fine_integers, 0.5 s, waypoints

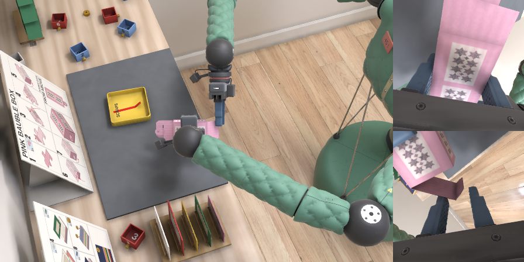R 757 50 104, 20 68 -70, -40 -60 -69, 30. L 854 49 97, -19 -68 -71, -19 -68 70, 56. Base. Camera 1113 1063 1534, -16 -57 -81, -96 29 -1
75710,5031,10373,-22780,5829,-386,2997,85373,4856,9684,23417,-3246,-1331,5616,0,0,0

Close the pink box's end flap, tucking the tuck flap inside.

76957,4803,10456,-23427,2358,-1869,2998,85361,4844,9702,23415,-3249,-1341,4853,-5,-7,-2
